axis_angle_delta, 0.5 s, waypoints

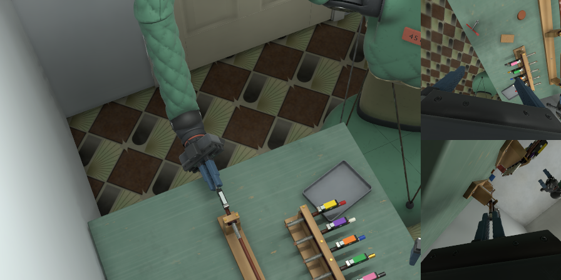R 621 -459 78, 79 61 0, -49 63 60, 9. L 789 77 316, 0 0 -100, 0 -100 0, 110. Camera 1332 -171 1693, -45 -18 -87, -27 96 -6

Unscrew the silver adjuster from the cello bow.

right position: -0.1 0.0 0.0; rotation: 0.80 0.60 0.00 12.5; gripper: 2.0
left position: 0.0 0.0 0.0; rotation: -0.72 -0.68 0.14 0.1
